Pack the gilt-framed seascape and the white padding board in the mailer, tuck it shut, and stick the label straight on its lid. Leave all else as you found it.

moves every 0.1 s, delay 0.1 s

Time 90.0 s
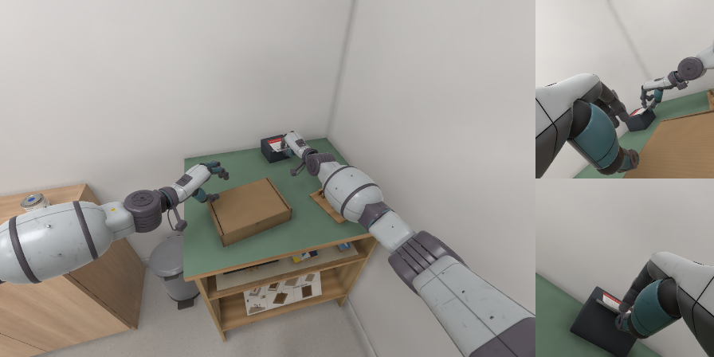C542 R520649467471571565470429564000t521546653i524570655m508554593e588619312 L461636388541575552465565433051t521478653i530407655m506407655e349585267 E497542

R500500500t501511497i502487496
R500497498m500500496
R501492496m500500496
R502487494t501507498m500500496
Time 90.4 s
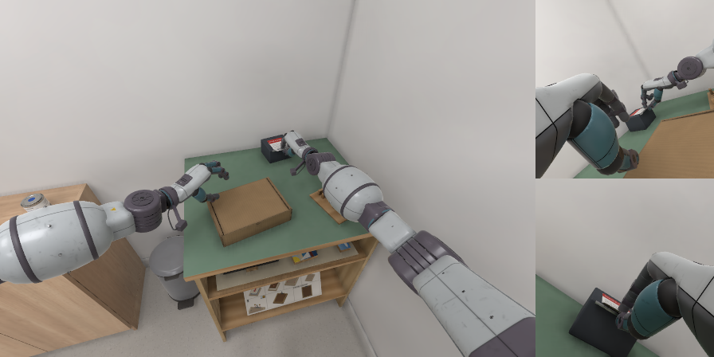C542 R520648467471570565470429564000t521548653i525567655m508554589e588619312 L461636388541575552465565433051t521478653i530407655m506407655e349585267 E497542

R504481492t501507497i502489496m500500496
R504476490t501508498m500500496
R505472488m500500496
R503469483500501501500t501508498m500500496
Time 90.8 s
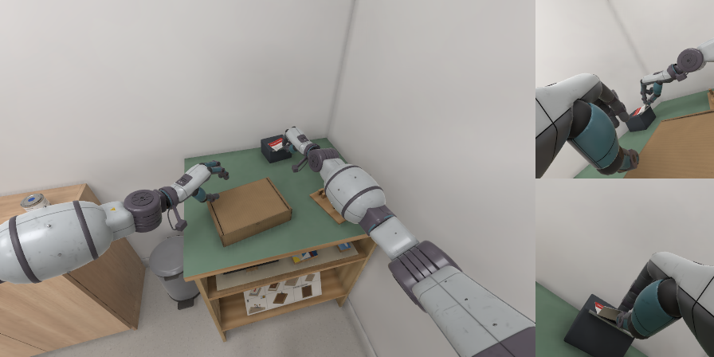C542 R521641464471571565470429564000t521548652i525563654m508554584e588624308 L461636388541575552465565433051t521478653i530407655m506407655e349585267 E497542

R501470477499502502500
R495474465499504504500m500501498
R489477455499505505500
R485485449498506505500i501492497m500502499
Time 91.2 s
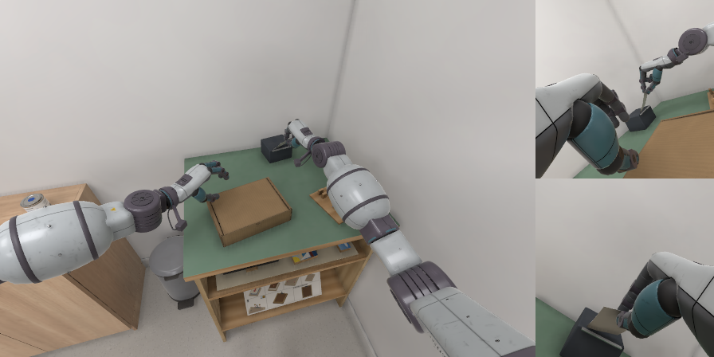C542 R522629454471571565474429565000t521548653i525564654m508554580e586633298 L461636388541575552465565433051t521478653i530407655m506407655e349585267 E497542

R483489448498505504500e473534459
R479494449498504504500e484527461
R477497449498503503500e496520465
R474499450498503503500e502515468
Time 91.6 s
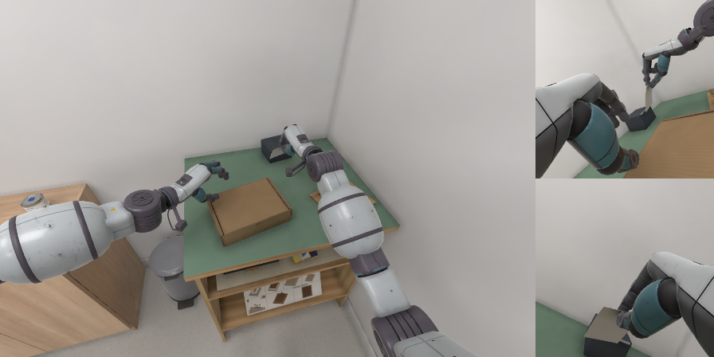C542 R516624432471570565483430569000t521548653i525564654m508556579e576647281 L461636388541575552465565433051t521478653i530407655m506407655e349585267 E497542

R473501450498503503500e504513470
R470503450498502503500e500512471
R468504451498501503500e499511473
R466503453498501503500e498509476
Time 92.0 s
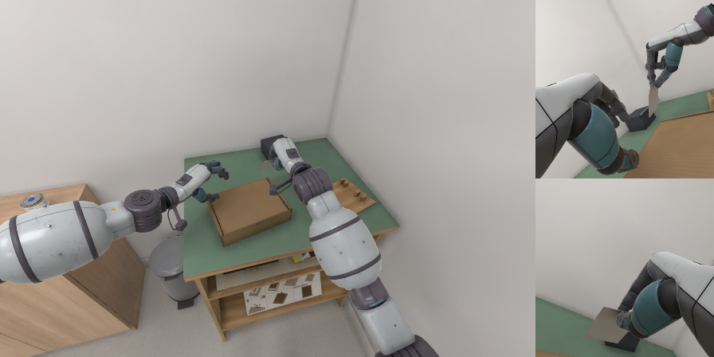C542 R504624409471571564490431572000t521548653i525564654m508556579e576654266 L461636388541575552465565433051t521478653i530407655m506407655e349585267 E497542

R466505454497501503500e497508478
R465506454497502502500e496507480
R467506458498502502500e497506483
R478504473e499503490
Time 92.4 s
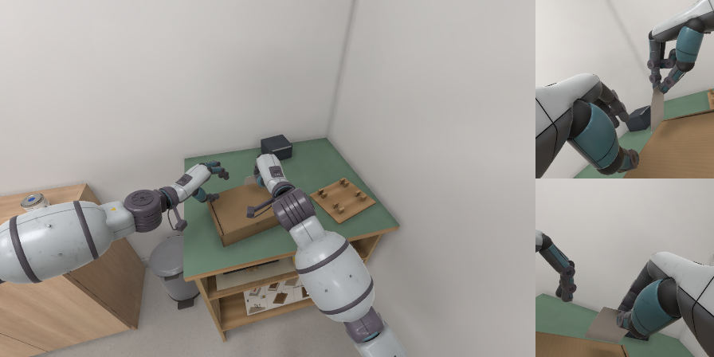C542 R492625392470572563494433574000t521548653i525564654m508556579e575657258 L461636388541575552465565433051t521478653i530407655m506407655e349585267 E497542

Rt502508497e500501498
R499500500
hold
hold
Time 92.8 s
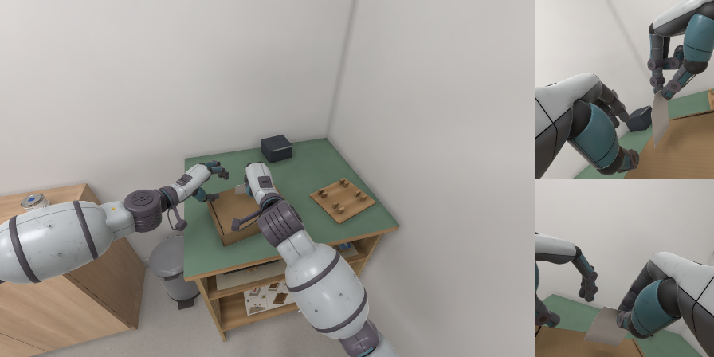C542 R487626385470572563496433574000t521548652i525564654m508556579e574658256 L461636388541575552465565433051t521478653i530407655m506407655e349585267 E497542

hold
R499500499
R499500499
hold
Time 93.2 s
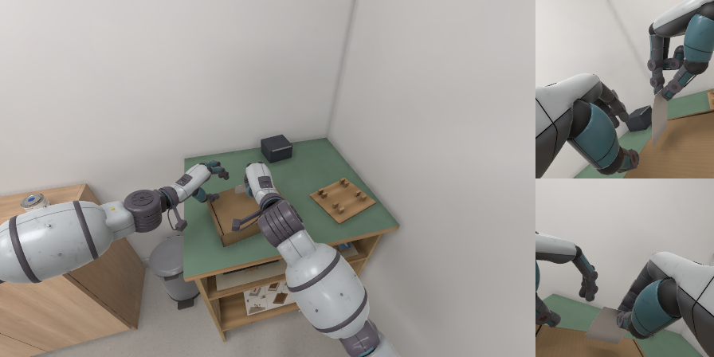C542 R487626385470572563495433574000t521548652i525564654m508556579e574658256 L461636388541575552465565433051t521478653i530407655m506407655e349585267 E497542

hold
R498504505500498500500 L500501499
R496509509500495500500 L500502498500501500500
R496512511500494499500
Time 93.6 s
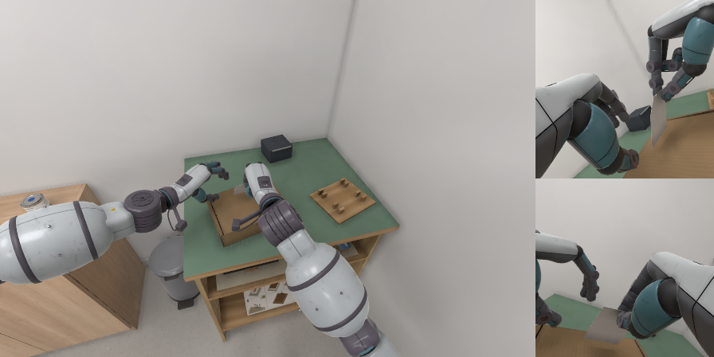C542 R486627386469572562494433574000t521548652i525564654m508556579e575658256 L461636388541575552465565433051t521478653i530407655m506407655e349585267 E497542

R497512510500495499500
R500511505500497500500
R502513497
R504514490
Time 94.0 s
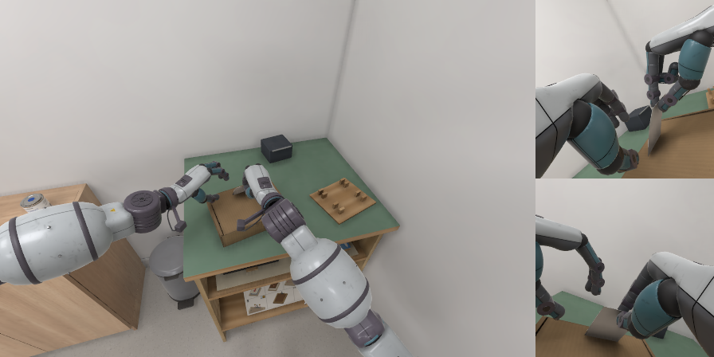C542 R485632389466572560489433574000t521548652i525564654m508556579e579656259 L461637387542575551465565433051t521478653i530407655m506407655e349585266 E497542

R506515485 L503500501
R508516485 L516502512
R508519486 L531505523e521509531
R507522489 L539510529500500500500e528512538
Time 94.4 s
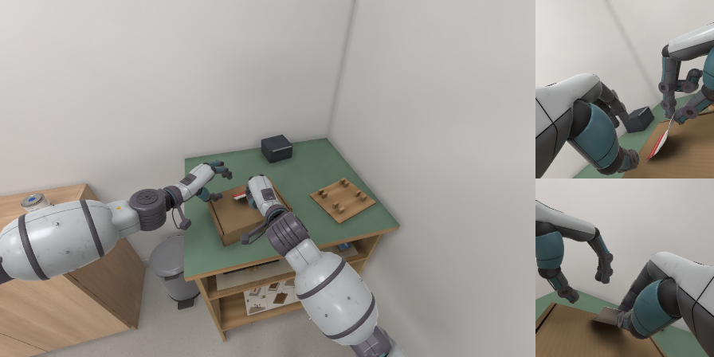C542 R488639384465572560489433573000t521548652i525564654m508556579e582658253 L466637391542575551465566433051t521478653i530407655m506407655e351586270 E497542

R505521492t503508498i501492498 L538514528e529514535
R503518493 L530515521e526515526
R502513495 L521513514e520514516
R501507497 L510508506e511509507
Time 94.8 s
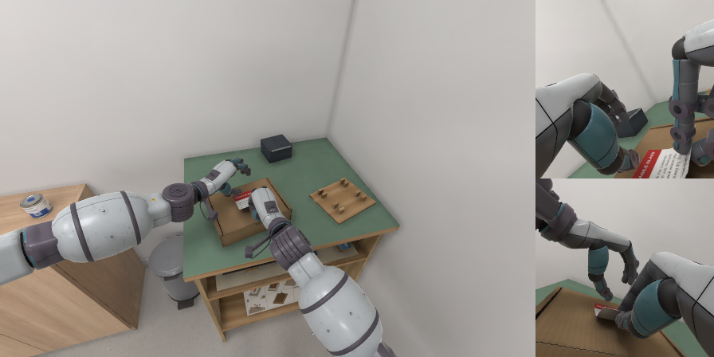C542 R490647380466572560489433574000t521548653i525563655m508556579e583659244 L479643401542575551465565433051t521478653i530407655m506407655e362592283 E497542

R500503498 Le504504502
L500500500
hold
Ri501494498
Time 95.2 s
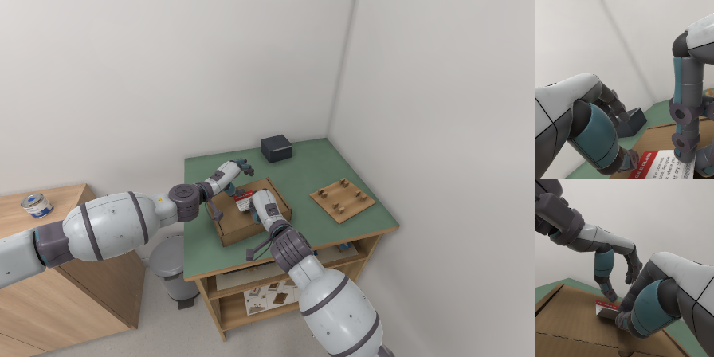C542 R490648379465572560489433573000t521547653i525563655m508556579e583659243 L481644402542575552465566433051t521478653i530407655m506407655e365594285 E497542

Rt501504499i500497499 L501504499
Rt499500500i500501500 L503509497
Rt500499500 L504510496
L502507497
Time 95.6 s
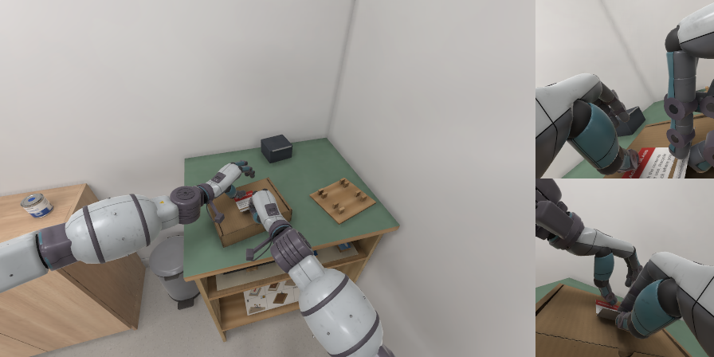C542 R490648379465572560489433574000t521546653i525563654m508556579e583659243 L482647401542575551465566433050t521477653i530407655m506407655e365596285 E497542

Rt501500500i500503501 L501505498
Rt501499499i499505501 L502504497
Rt501495499i498514502m500499502 L502503497t501504501
R500499501t501490499i498516500m500499507 L502503497t501506501
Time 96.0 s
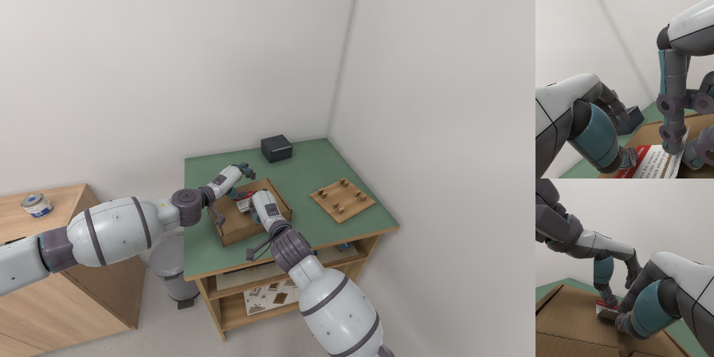C542 R490648379466572560489433574000t521544653i525563655m508556579e583659243 L483647400542575552465566433046t521473653i530407655m506407655e366597284 E497542

R499498502t501488500i498516501m500500507 L502502496t501507501
Rt502489500i499511500m500500507 L503502496t501508501
R500498501i500503499m500501504 L503502496t501509501
R500498501t502494501i500499499 L502503496t501509501
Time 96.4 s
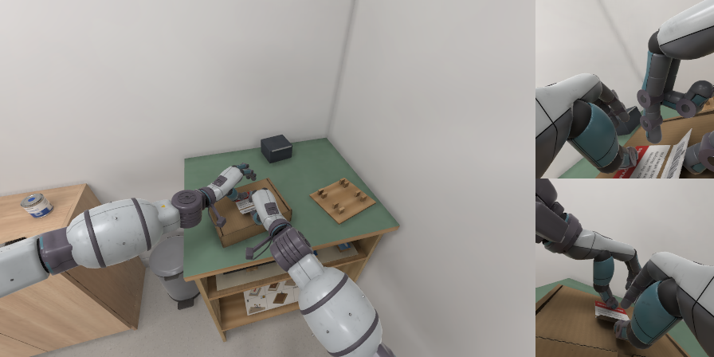C542 R490648380465572560489433573013t521534652i523580656m508555588e583659244 L483647399542575552465566433046t521474653i530407655m506407655e366597284 E497542

Rm500500503 L501503497t501510501
R499499501 L501503498
Lt501511501
Rt501498501m500500502 Lt501512501
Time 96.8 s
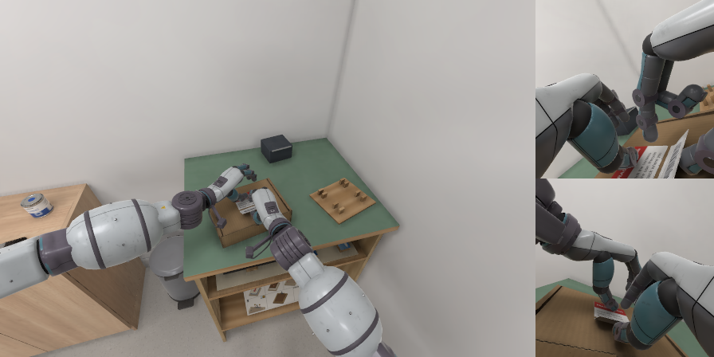C542 R490647380466572560489433574015t521531653i524578655m508555590e583659244 L484647398542575552465566433046t521474653i530407655m506407655e365598284 E497542

Rt501499501
R500500501m500499502 Lt501513501
Rt501500501 Lt501514501
R500500499t501500501
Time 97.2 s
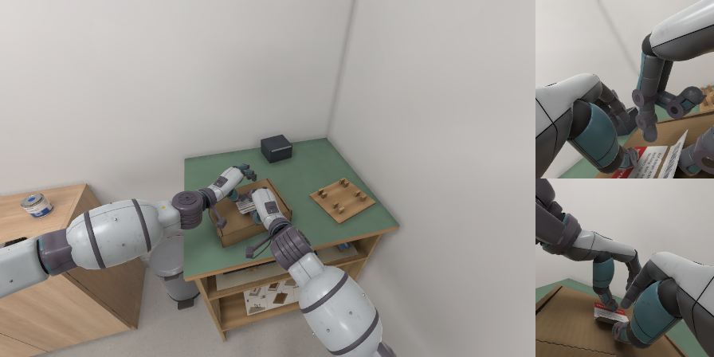C542 R490647380465572560489433574014t522532653i524578655m508555592e583659244 L484647398542575552465566434047t521474653i530407655m506407655e365598284 E497542

R502500496t501501501 Lt501514501
R504500492 Lt501515501
R506499487
R508500483t499500500 Lt500515500
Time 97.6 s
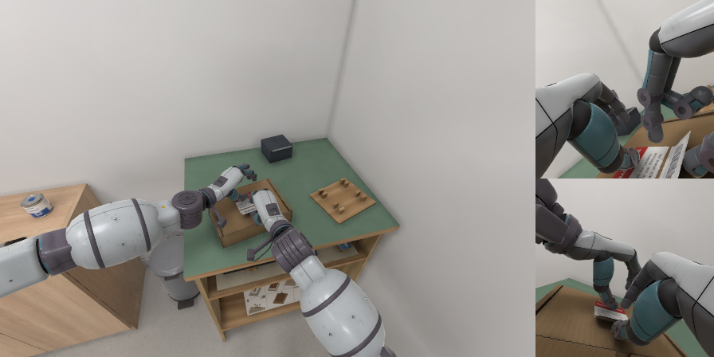C542 R491647378465572560489433574012t522533654i524578655m508554593e584659242 L484647398542575552465566433048t522476653i530407655m506407655e365597284 E497542

R510500482t499502499e513499483
R507500487 Lt500515500
R503500494t500502499
Rt500502500 Lt499514501
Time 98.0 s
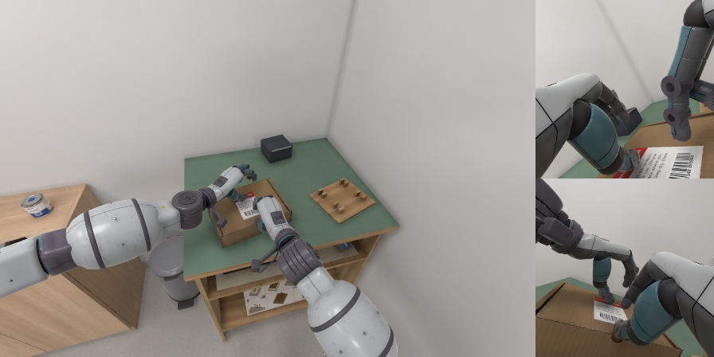C542 R494647371465572560489433573011t522535653i524578655m509554593e588659236 L484647398542575552465566434050t522477653i530407655m506407655e365597284 E497542

R500500501t500502500 Lt499514501
Rt500503500
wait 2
R501500502
Lt499515500
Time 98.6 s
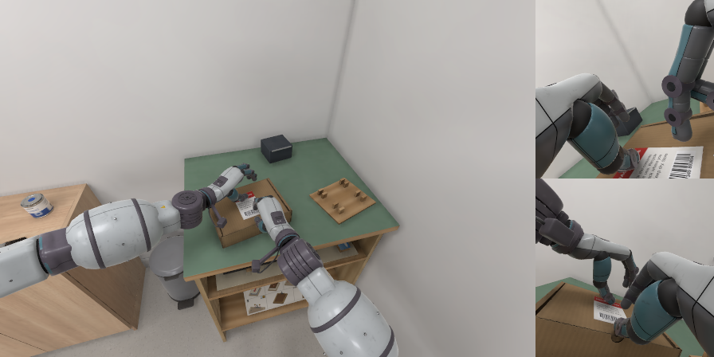C542 R494647371465572560489433573007t522538653i524578655m509554593e588659236 L484647398542575552465566433050t522477653i530407655m506407655e365597284 E497542

hold
hold
R513492506t499497500i499503500 L502505493500501500500t498515501
R527483511t499494500i499506500 L504506487e498503495
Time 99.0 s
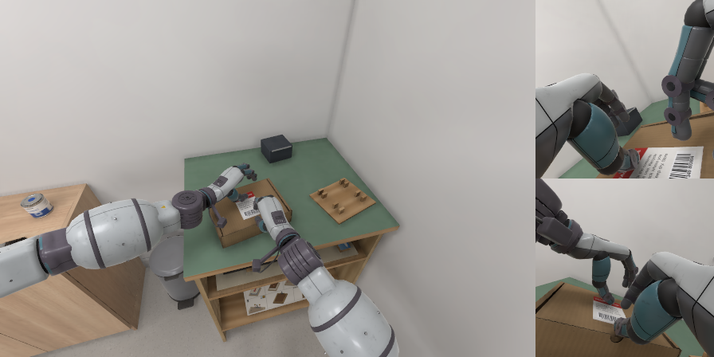C542 R494647372465572560489433574007t522538653i524578655m509554593e588659236 L484647398542575552465566433050t522477653i530407655m506407655e365597284 E497542

R535477513t500490500i499510500 L506506485500501500500e497503494
R534478513t500489500i499511500 L508506485e498504495
R534478513t500488500i498512500 L508507484e499505495
R533477513t500488500i499511500 L507507484t503515501e499505495
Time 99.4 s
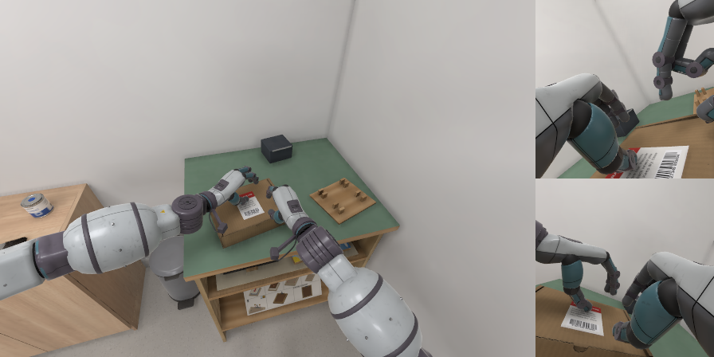C542 R507639376465572560489433573021t521529653i523587655m509554593e601654242 L486646393543574551464566434050t518477653i530407655m506407655e364597282 E497542

R534477513t500488500i499511500 L507507484e500505494
R532480513t500488500i500511500 L508507483t504515500e500506494
R520487508t500489500i500511500 L508506484t505516500e500506494
R507496503 L508507484e500507495
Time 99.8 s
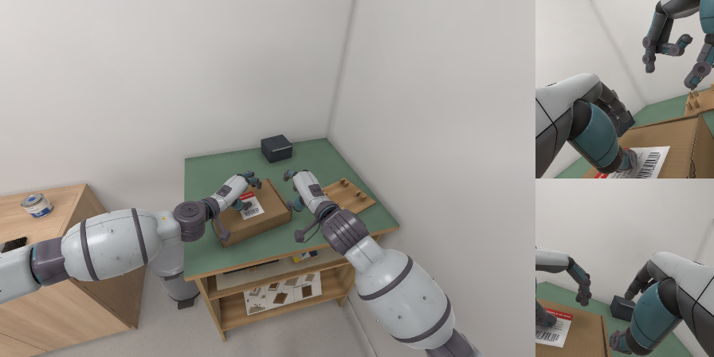C542 R521629382465572560489433573042t521515653i521600655m508554593e615646248 L489647387543574552464566434050t519478653i530407655m506407655e363598281 E497542

R500499501 L507506486e500506496
L505506488t504514501e500505496
L504506491
L503504494
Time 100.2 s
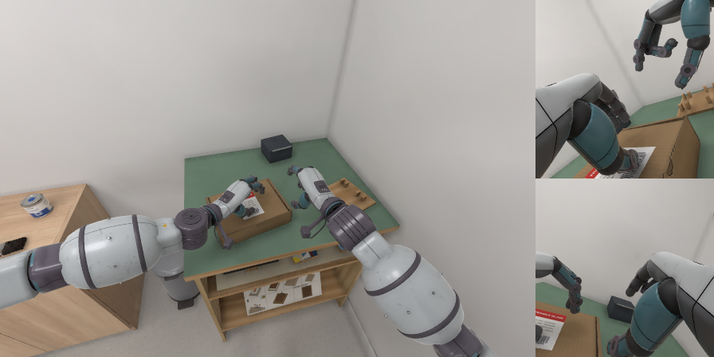C542 R523628382465572560489433573052t521508653i521608655m508554593e617644249 L492647382543574551464566434050t522478653i530407655m506407655e363598280 E497542

L501495496t502514501
L496484496
L483475491
L469472486t498494500e473473480
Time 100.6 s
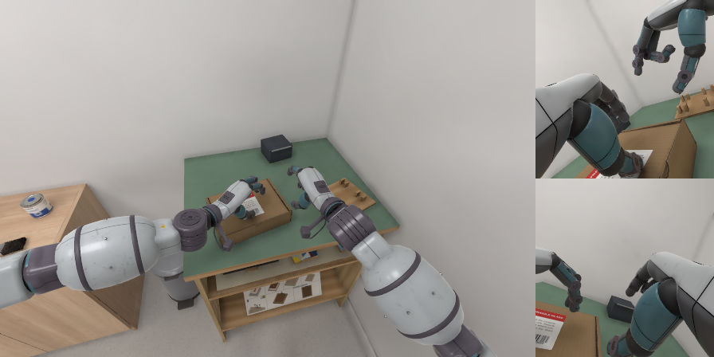C542 R522628382465572560489433573053t521508653i521608655m508554593e617644248 L491642379543575551464566434063t524490654i530407655m506407655e359594277 E497542

L460474480t498488499e468470471
L457475479t498488499e468470465
L455475479t499492499e469469461
L458476481e473471462
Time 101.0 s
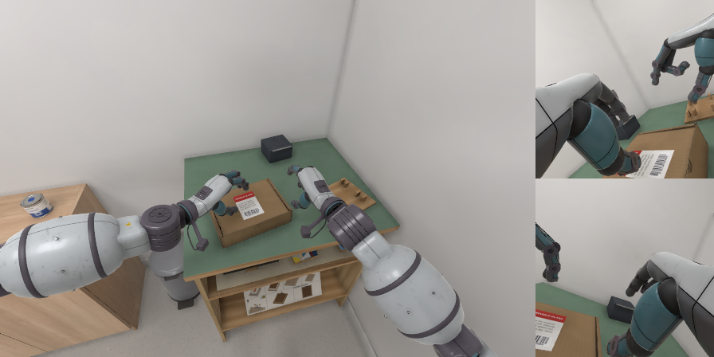C542 R522628382465572560489433573053t521508653i521608655m508554593e617644249 L477632372543574551464566434054t522481653i530407655m506407655e349585268 E497542

L474486488e484482475
L491496495e494493491
hold
hold
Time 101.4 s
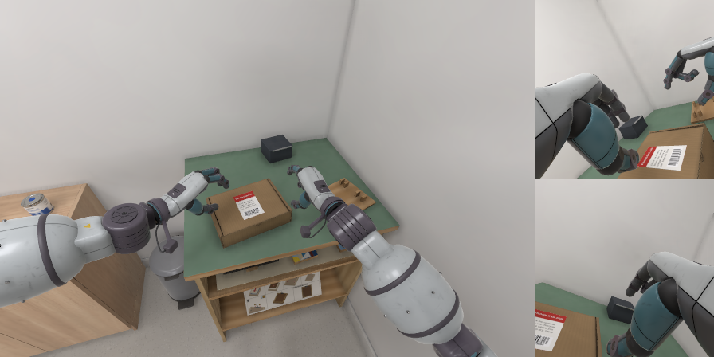C542 R522628383465572561489433573053t521508653i521608655m508554593e617644249 L465625367543574551464566434050t522477653i530407655m506407655e342577258 E497542

L500500501
hold
R499501498 L499501499
L499501499
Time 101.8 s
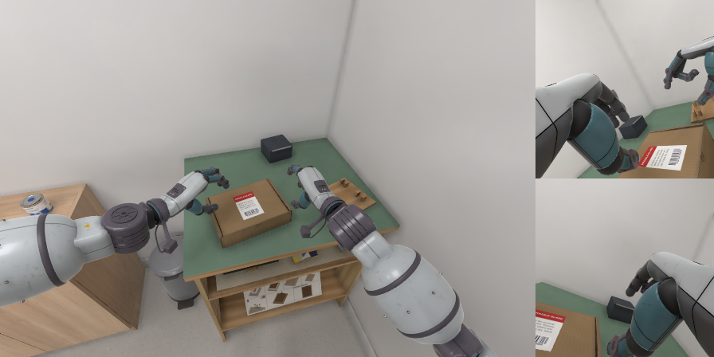C542 R522628382465572560489433573053t521508653i521608655m508554593e617644248 L465626367543575551464566434050t522477653i530407655m506407655e342577257 E497542

hold
R500501500
hold
hold
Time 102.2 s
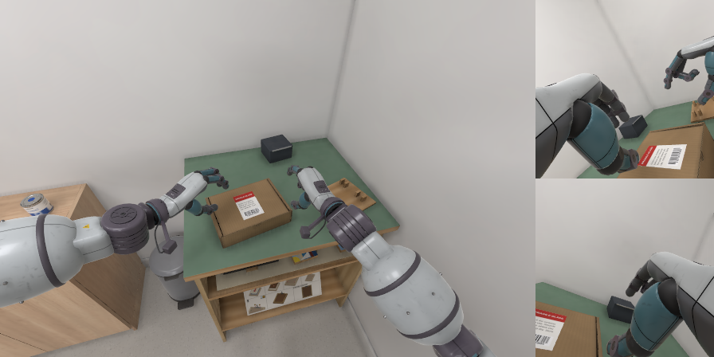C542 R522628382465572560489433573053t521508653i521608655m508554593e617644248 L465626367543575551464566434050t522477653i530407655m506407655e342577257 E497542

hold
hold
hold
hold
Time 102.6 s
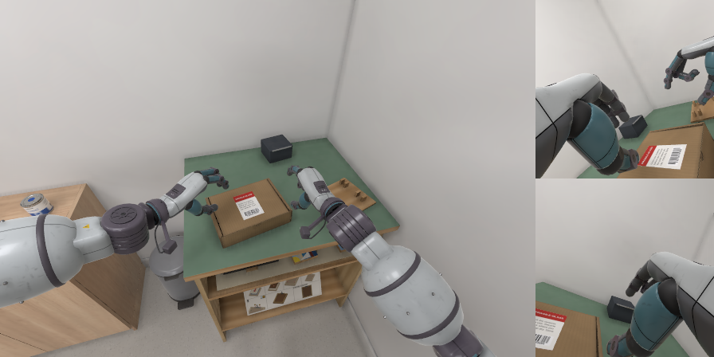C542 R522628382465572560489433573053t521508653i521608655m508554593e617644248 L465626367543575551464566434050t522477653i530407655m506407655e342577257 E497542

hold
hold
hold
hold
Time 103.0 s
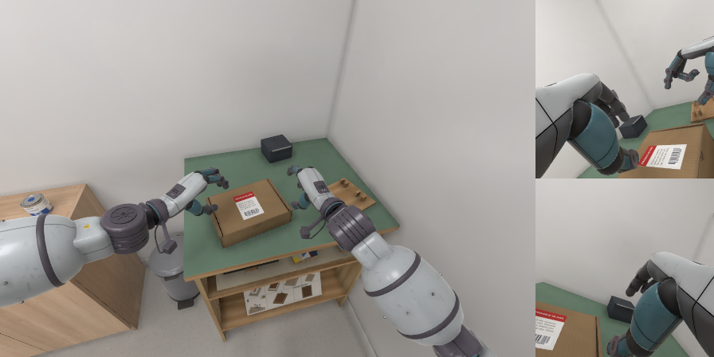C542 R522628382465572560489433573053t521508653i521608655m508554593e617644248 L465626367543575551464566434050t522477653i530407655m506407655e342577257 E497542

done
